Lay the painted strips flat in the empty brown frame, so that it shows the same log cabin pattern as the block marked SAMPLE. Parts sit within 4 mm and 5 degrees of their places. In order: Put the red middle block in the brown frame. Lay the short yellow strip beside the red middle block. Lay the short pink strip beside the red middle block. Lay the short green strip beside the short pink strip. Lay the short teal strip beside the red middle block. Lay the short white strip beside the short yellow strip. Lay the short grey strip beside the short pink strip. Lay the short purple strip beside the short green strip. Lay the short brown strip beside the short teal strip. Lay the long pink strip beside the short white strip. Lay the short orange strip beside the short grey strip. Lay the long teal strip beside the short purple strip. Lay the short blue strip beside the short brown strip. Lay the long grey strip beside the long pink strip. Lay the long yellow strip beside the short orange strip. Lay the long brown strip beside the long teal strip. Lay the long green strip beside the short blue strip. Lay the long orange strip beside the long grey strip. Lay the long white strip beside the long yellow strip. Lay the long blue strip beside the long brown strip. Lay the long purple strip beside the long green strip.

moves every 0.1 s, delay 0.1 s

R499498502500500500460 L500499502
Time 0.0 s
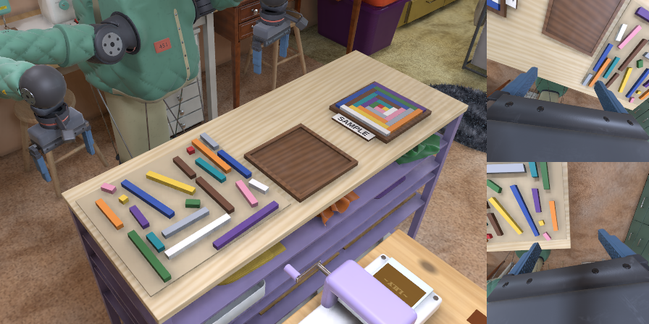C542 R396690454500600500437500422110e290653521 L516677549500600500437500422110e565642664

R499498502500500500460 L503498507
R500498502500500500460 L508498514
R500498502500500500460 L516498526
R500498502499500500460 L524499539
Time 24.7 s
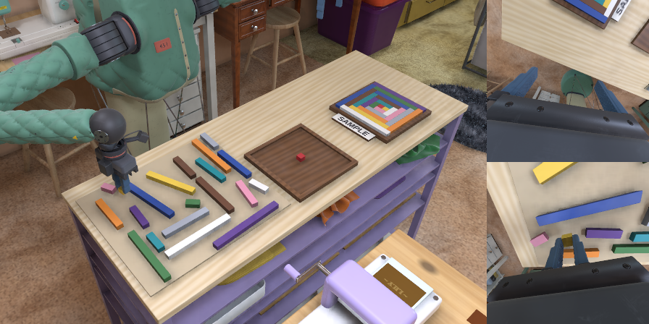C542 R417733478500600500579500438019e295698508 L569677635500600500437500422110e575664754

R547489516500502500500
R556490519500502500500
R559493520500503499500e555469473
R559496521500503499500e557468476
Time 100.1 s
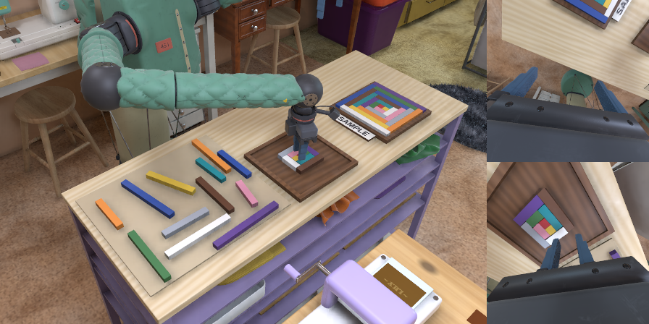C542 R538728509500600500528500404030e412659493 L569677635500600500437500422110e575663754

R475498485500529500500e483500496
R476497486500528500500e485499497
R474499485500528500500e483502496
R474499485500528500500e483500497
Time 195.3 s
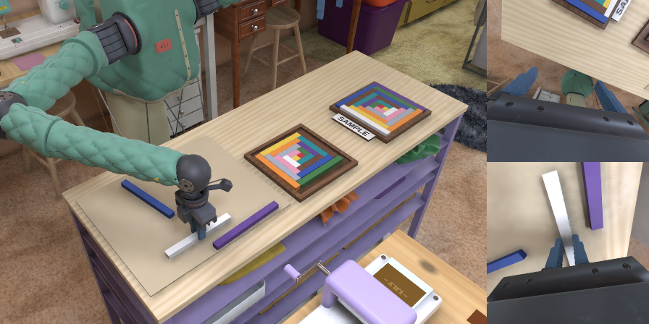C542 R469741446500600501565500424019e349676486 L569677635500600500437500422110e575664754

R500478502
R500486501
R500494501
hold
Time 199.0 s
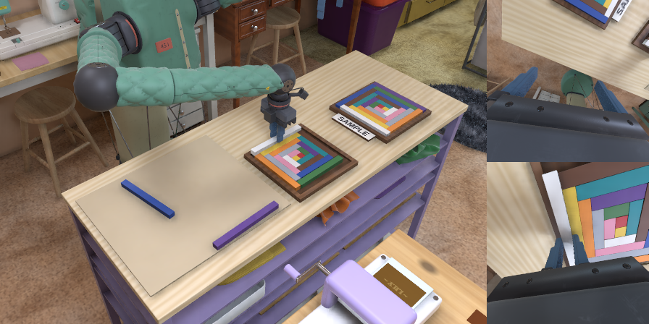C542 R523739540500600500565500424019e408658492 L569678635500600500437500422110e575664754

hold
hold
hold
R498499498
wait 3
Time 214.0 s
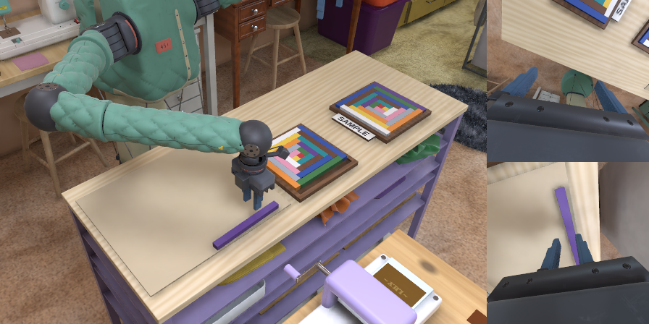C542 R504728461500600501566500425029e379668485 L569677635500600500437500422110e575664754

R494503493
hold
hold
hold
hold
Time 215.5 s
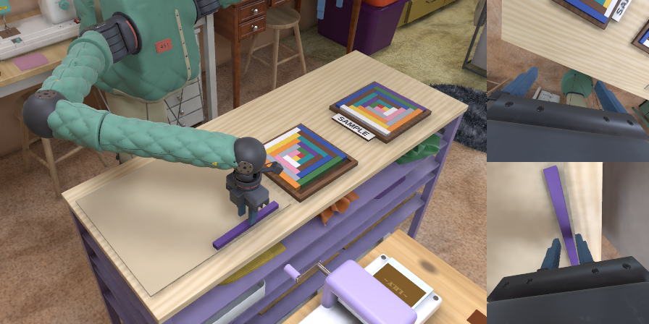C542 R501738456500600500568500426029e377673484 L569677635500600500437500422110e575664754

R499509501
R499504501
R500501501
R500499501
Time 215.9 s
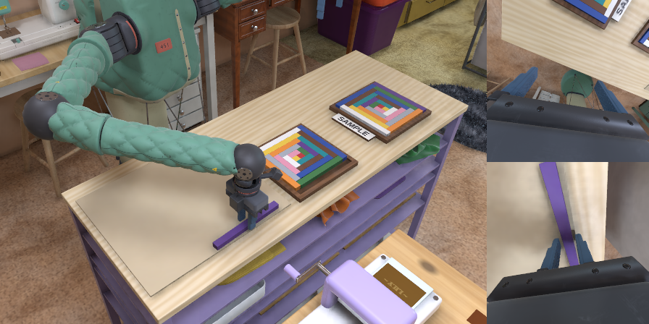C542 R500742456500600500568500426029e377674484 L569677635500600500437500422110e575664754

R499499501500500500488
hold
hold
hold
hold
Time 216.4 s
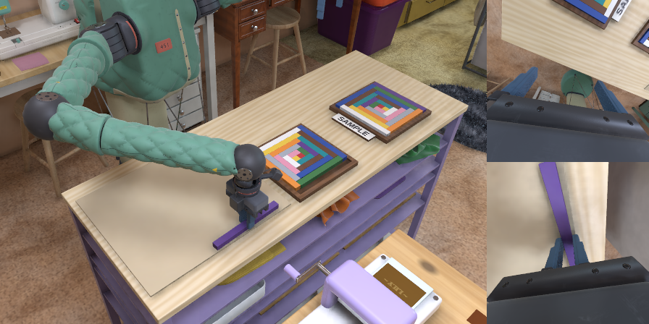C542 R500743456500600500568500426019e377674484 L569677635500600500437500422110e575664754

hold
R500493501
R500485501
R499479501
R499477501
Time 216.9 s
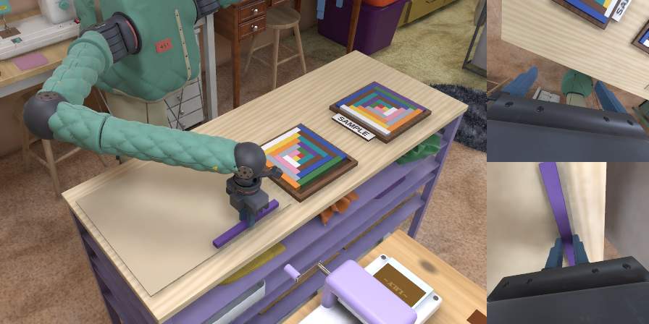C542 R501740456500600500568500426019e377674484 L569677635500600500437500422110e575664754

R499482500
hold
hold
R500498501
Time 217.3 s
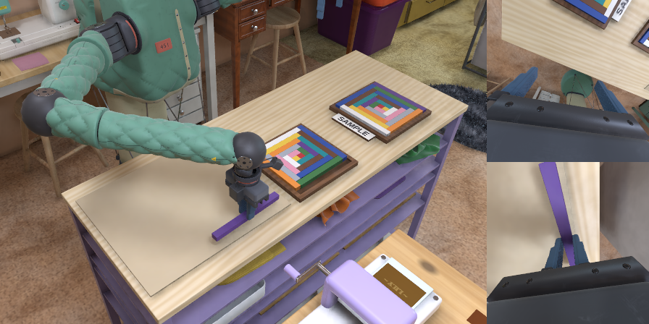C542 R500734456500600500568500426019e376672485 L569677635500600500437500422110e575664754

hold
hold
R506496506
R514494512e521496501
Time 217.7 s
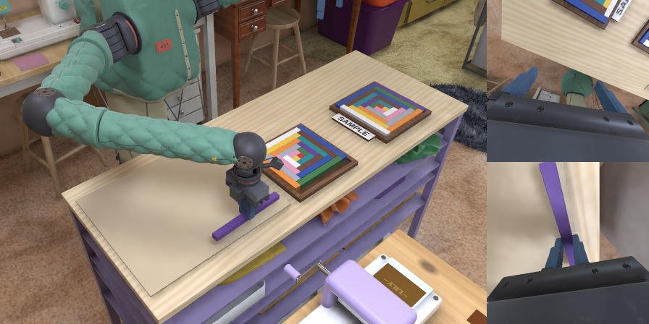C542 R501734456500600500568500426019e376672485 L569677635500600500437500422110e575664754

R526491522e531494502
R535489529500501500500e538492504
R542491534e545494505
R546492537500501500500e549495507
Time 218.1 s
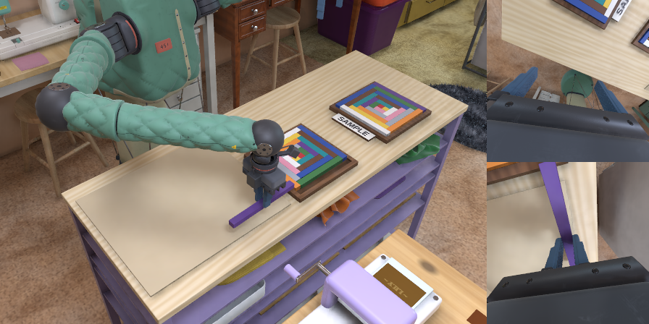C542 R513730466500600500567500426019e386668486 L569678635500600500437500422110e575664754

R547495538e552498508
R546497537500501499500e552498510
R545498536500501499500
R542498534500501500500
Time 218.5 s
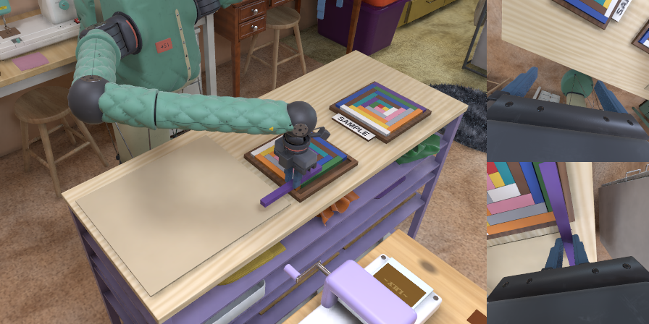C542 R534729482500600500566500425019e404665489 L569678635500600500437500422110e575664754

R537498530500501500500e545502513
R532499527e541502513
R527499522e535504512 L498498500
R523501519e531506511
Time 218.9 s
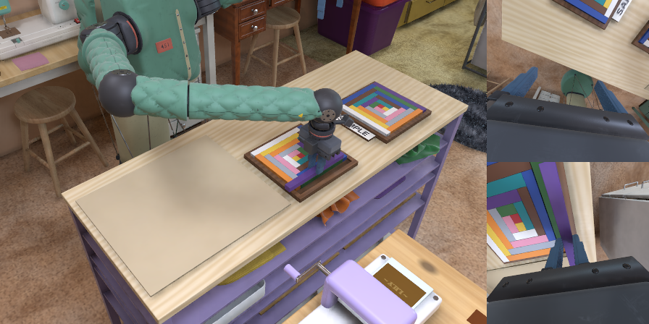C542 R550729495499600500565500424019e421664495 L569678635500600500437500422110e575664754

R518504516
R513508512
R508512507500501499500
R504514504
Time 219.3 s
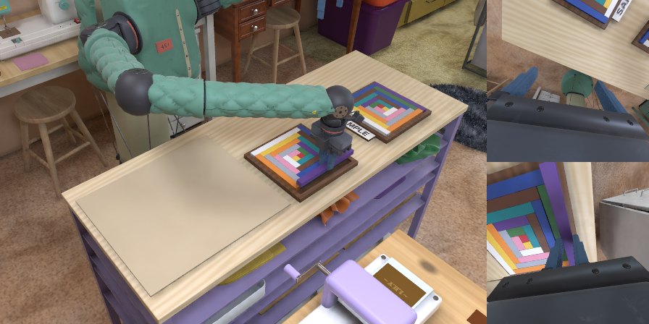C542 R557732501500600500565500424019e430666498 L569677635500600500437500422110e575664754

R500512503
R498507502
R498503502
R498502502
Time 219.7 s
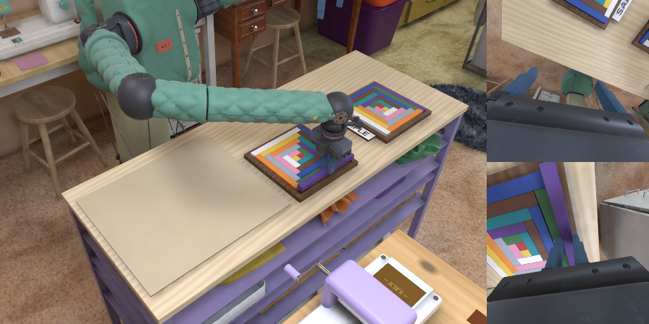C542 R558737503500600500565500424019e431668498 L569677635500600500437500422110e575664754

R497501502
R497501501e507504502
R498501501e508502503
R498501501
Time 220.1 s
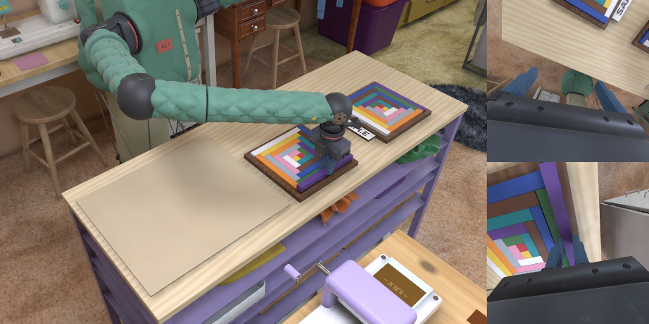C542 R558738503500600500565500424019e431669498 L569677635500600500437500422110e575664754

R497501501
hold
R498502501
hold
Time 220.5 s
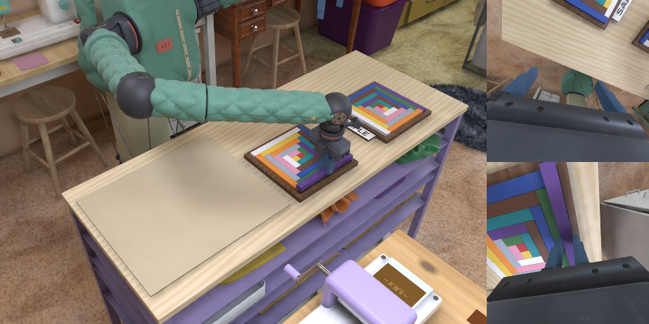C542 R558738504501600500565500424019e430668498 L569678635500600500437500422110e575664754

R498502501
hold
hold
R497502501
hold
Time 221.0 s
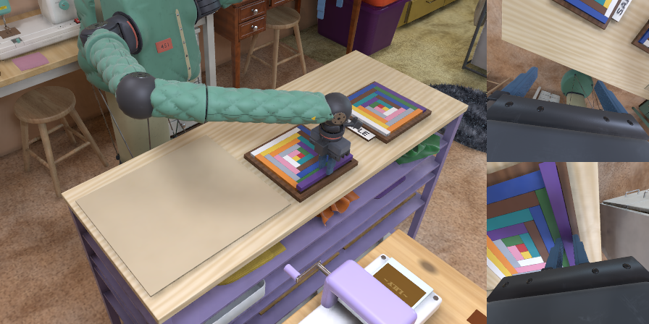C542 R558739504501600500565499424019e431668498 L569678635500600500437500422110e575664754

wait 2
R498501500
R499500500
R499500499
R499501499
R498500500
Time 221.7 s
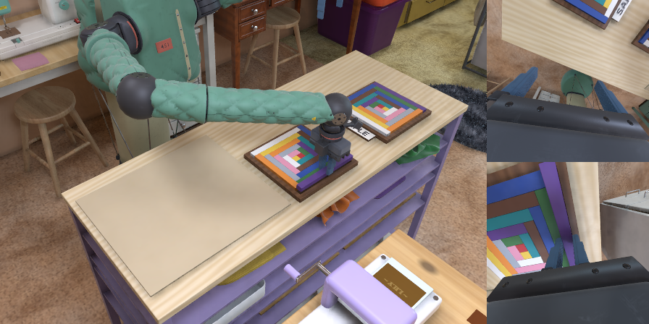C542 R558739503500600500565500424019e431668498 L569678635500600500437500422110e575664754

hold
R497498501
hold
R498498501
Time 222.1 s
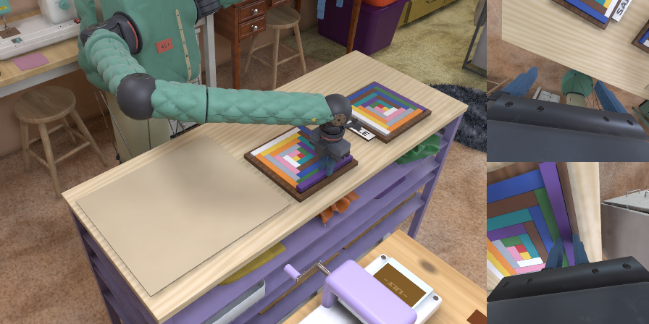C542 R557739504500600500565500424019e431668498 L569677635500600500437500422110e575664754

hold
hold
hold
hold
R499499500
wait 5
R498499499
hold
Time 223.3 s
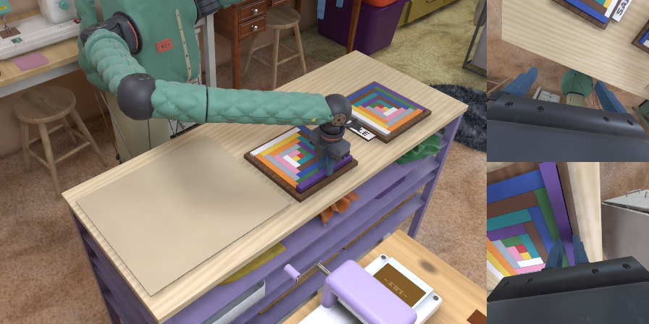C542 R557739504500600500565500424019e431669498 L569677635500600500437500422110e575664754

R498498499
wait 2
R498499500
R498500500
R499501500
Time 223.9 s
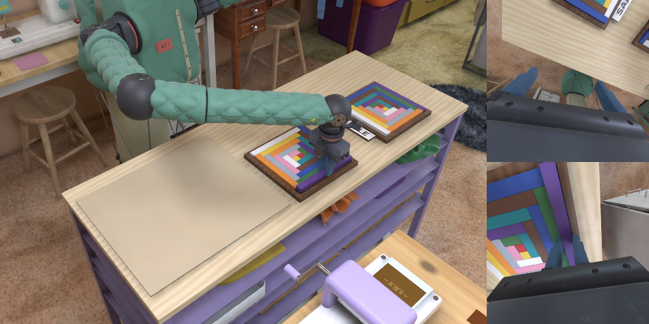C542 R557740503500600500565500424019e430669497 L569677635500600500437500422110e575664754

R499501500
hold
R498500500
hold
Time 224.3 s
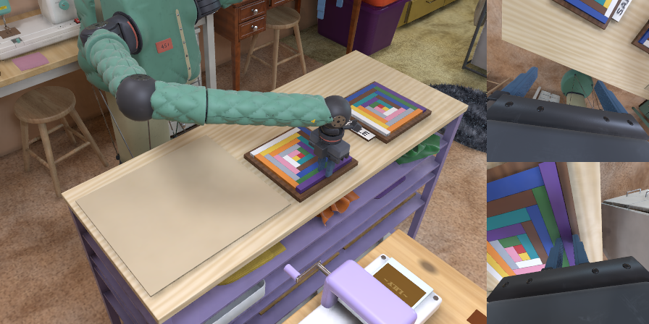C542 R557740503500600500565500424019e430669497 L569677635500600500437500422110e575664754

hold
hold
hold
R499498500500500500508
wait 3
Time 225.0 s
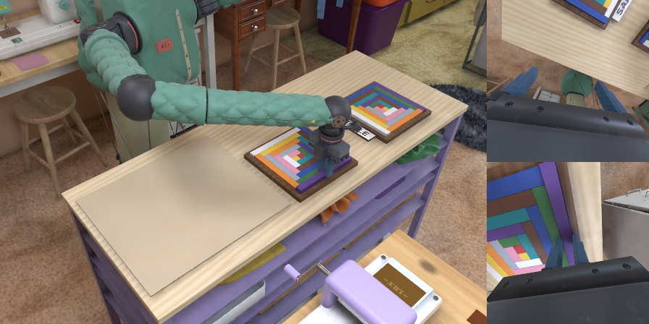C542 R557741503500600500565500424027e431669497 L569677635500600500437500422110e575664754

hold
hold
R499490500
R497478500500500500540
R491463500500500500540e499487503
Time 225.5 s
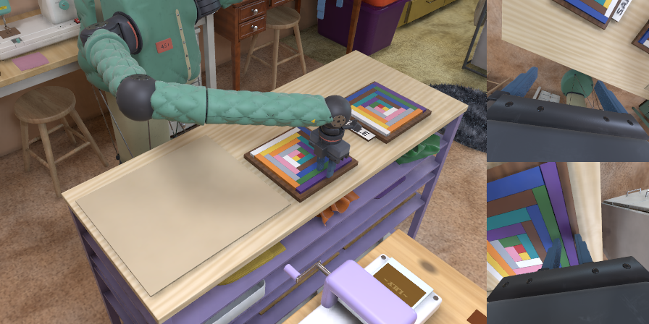C542 R557739503500600500565500424027e430669497 L569678635500600500437500422110e575664754

R482454499500500500540e490481501
R466456497500500500540e474485494
R451464495500500500536e460489489
R442477494e453494487
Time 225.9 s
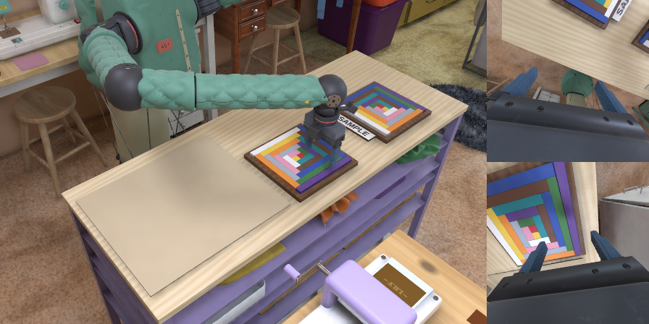C542 R549722503500600500565500424095e422660496 L569677635500600500437500422110e575664754

R438485494e448498487
R437488494e447500489
R437489494e447504491
R436489494e445507492
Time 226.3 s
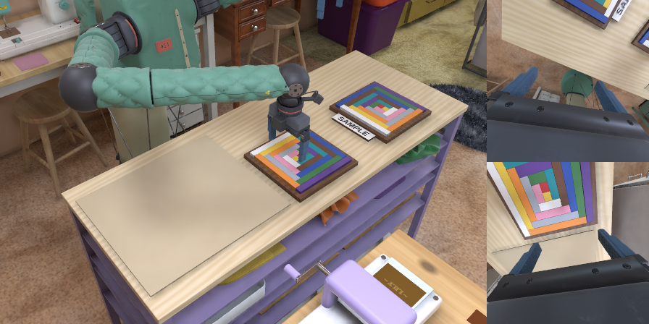C542 R524715500501600499565499424110e397657490 L569677635500600500437500422110e575664754

R436488494e445507495
R436488494e445507498
R437489495e447510500
R438489495e447512502
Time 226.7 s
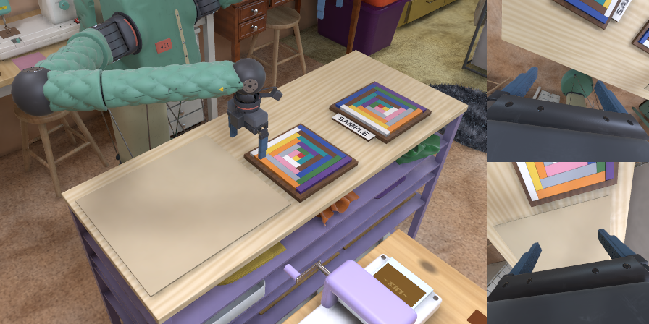C542 R500710497501600499565499424110e370659488 L569677635500600500437500422110e575664754

R437489494e446514504
R440489495e451514506
R447490496
R460492497
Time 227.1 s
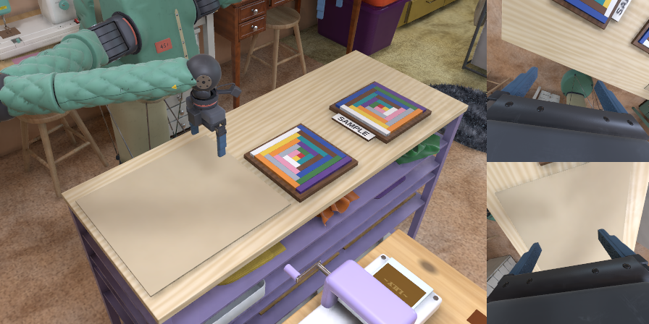C542 R471705494501600500565499424110e345665489 L569677635500600500437500422110e575664754

R474495498
R488497500
hold
hold
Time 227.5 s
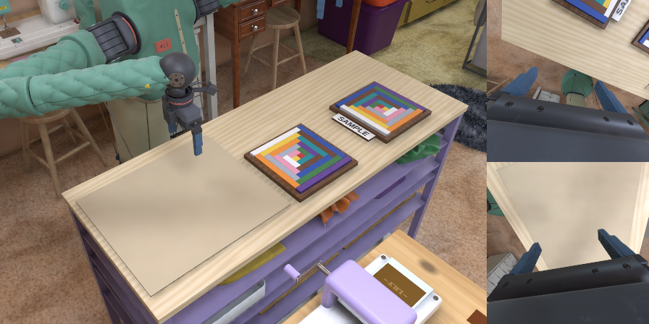C542 R459703492500600500565500424110e334669491 L569677635500600500437500422110e575664754

hold
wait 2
R500498502
R500498503
hold
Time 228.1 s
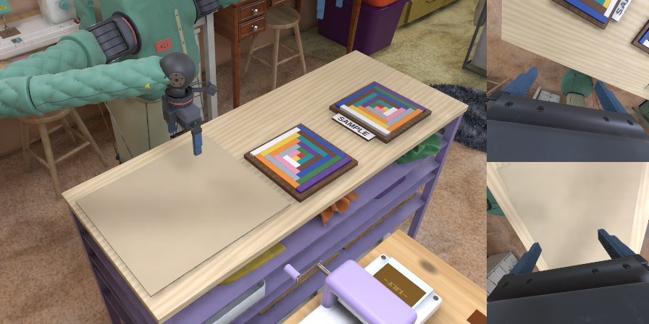C542 R459703492500600500565500424110e334669491 L569677635500600500437500422110e575664754

hold
R500498501
hold
hold
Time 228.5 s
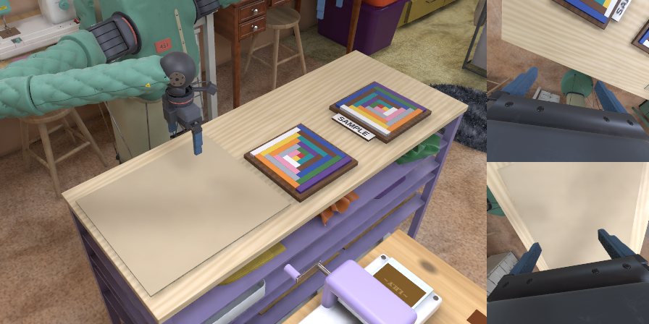C542 R459703493500600500565500424110e334669491 L569677635500600500437500422110e575664754

hold
hold
hold
hold
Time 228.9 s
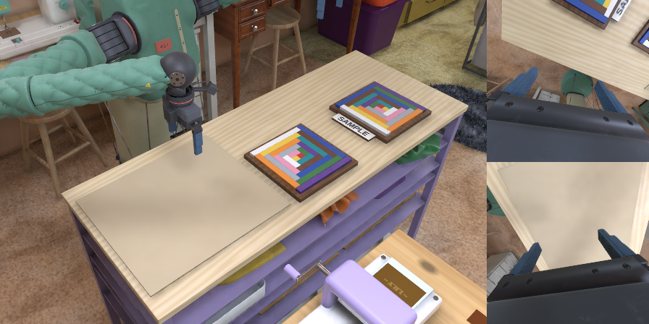C542 R459703493500600500565500424110e334669491 L569677635500600500437500422110e575664754

done
